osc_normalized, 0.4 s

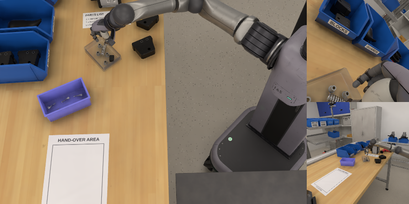R 388 -609 74, 9 2 -100, 29 -96 1, 13, tips 12 22 104, 13 58 105, 5 37 59, -9 34 55. Camera 823 156 1278, -29 -34 -90, -70 72 -5

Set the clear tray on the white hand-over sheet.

[0.006, 0.021, 0.002, 0.009, -0.131, -0.428, 0.67, 0.000, 0.000, 0.000, 0.000, 0.000, 0.000, -0.001, 0.000, 0.010, 0.000, 0.000, 0.000]
